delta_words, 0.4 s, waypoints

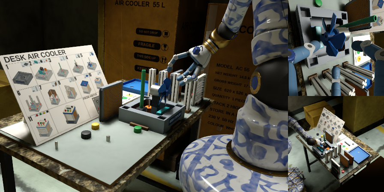R 146 237 966, -67 74 0, -37 -33 87, 65, tips 0 -41 147, 35 21 147, -35 20 146. Base. Camera 437, 2 32 95, 100 -6 0

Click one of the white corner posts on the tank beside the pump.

R right 5 up 8 away 42 tipnear 5 ccw 2 tipright 25 close 1i500500500m500500500 B500500500
